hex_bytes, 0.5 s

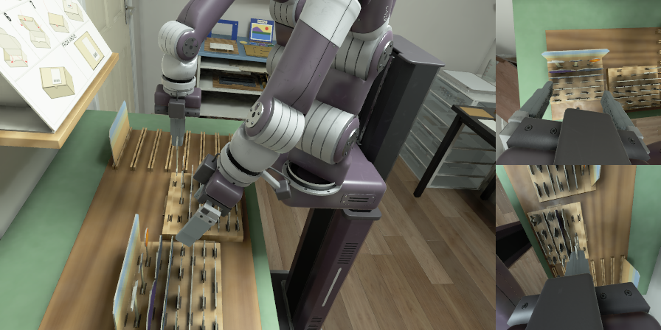R -109 424 670, -1 100 1, -100 -1 -9, 2. L -36 413 417, -45 89 7, 15 0 99, 94. Base. Camera 675, 8 58 81, 99 -13 0

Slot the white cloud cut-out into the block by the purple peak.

997794C1B8177F37FFFFF7FE7FC800800800800000800800800
